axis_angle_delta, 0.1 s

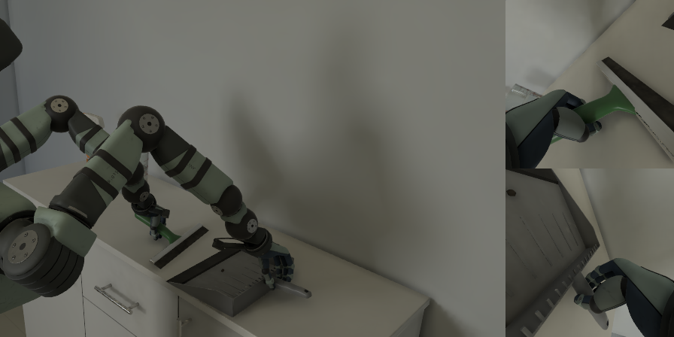R 565 -335 47, 1 -30 -95, 100 8 -1, 18, tips 12 23 105, 17 53 105, 3 53 106, -11 53 103. L 544 81 16, 0 0 -100, -90 -44 0, 1, tips 12 -32 103, 18 -45 104, 3 -45 104, -11 -48 101. Camera -278 -961 712, 71 61 -34, 66 -75 5

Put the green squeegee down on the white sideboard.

right position: 0.0 0.0 0.0; rotation: -0.01 -0.67 -0.74 0.1; gripper: 0.4; thumb: 0.0 0.1 0.0; index: 0.0 -0.1 0.0; middle: 0.0 -0.1 0.0; ring: 0.0 -0.1 0.0
left position: 0.0 -0.1 0.0; gripper: 0.0; thumb: 0.0 0.0 0.0; index: 0.0 0.1 0.0; middle: 0.0 0.0 0.0; ring: 0.0 0.0 0.0
